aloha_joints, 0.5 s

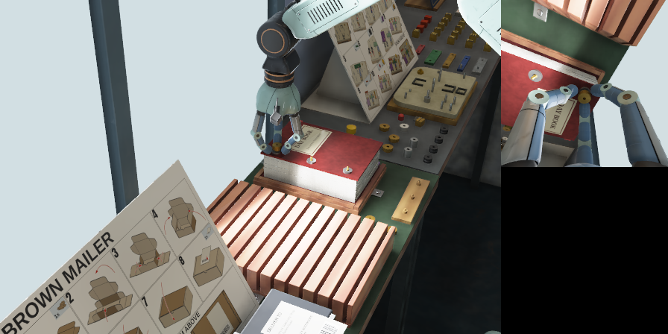R joints -15 38 81 -3 52 9, 546 154 98, 0 1 -100, 99 12 0, 24, tips 0 -21 146, 17 10 146, -17 10 146. Torso joints 259. Base. Camera -257 1131 894, 55 -62 -56, -74 -67 0
[-0.265, 0.671, 1.413, -0.044, 0.909, 0.166, 0.17, 0.000, -0.021, 0.146, 0.017, 0.010, 0.146, -0.017, 0.010, 0.146, 0.259, 0.000, 0.000, 0.000]

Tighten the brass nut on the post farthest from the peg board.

[-0.265, 0.674, 1.408, -0.044, 0.917, -0.863, 0.17, 0.000, -0.020, 0.146, 0.017, 0.009, 0.146, -0.017, 0.010, 0.146, 0.259, 0.000, 0.000, 0.000]
